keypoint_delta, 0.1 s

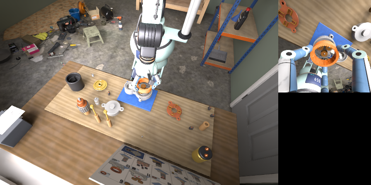R 46 504 400, 0 100 -1, -94 1 35, 71, tips 0 -43 146, 38 22 146, -38 22 146. Base. Camera 1438, 3 82 57, 100 -4 0

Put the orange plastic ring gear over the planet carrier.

R500504500486500507514500497t500519496i478486494m522485494
